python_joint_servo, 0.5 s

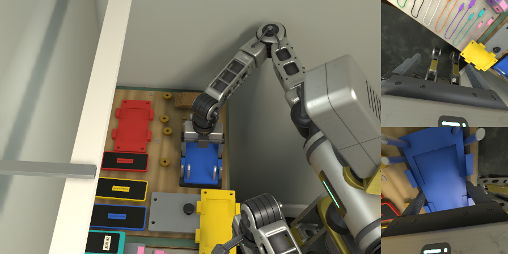R joints 61 98 -78 128 -97 75 -38, 276 -392 858, -1 0 -100, -94 35 1, 99. L joints 109 30 -81 111 -67 101 -95, 346 74 1076, 0 0 -100, 0 -100 0, 110. Torso joints 379. Base. Camera 655 486 2103, -23 -60 -76, -95 31 4
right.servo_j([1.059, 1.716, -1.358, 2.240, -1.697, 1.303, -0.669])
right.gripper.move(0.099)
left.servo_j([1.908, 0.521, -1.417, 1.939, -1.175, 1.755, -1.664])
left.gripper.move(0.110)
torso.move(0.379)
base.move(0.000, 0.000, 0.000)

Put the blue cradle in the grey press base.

right.servo_j([1.051, 1.712, -1.366, 2.236, -1.707, 1.290, -0.667])
right.gripper.move(0.110)
left.servo_j([1.908, 0.520, -1.417, 1.938, -1.176, 1.755, -1.665])
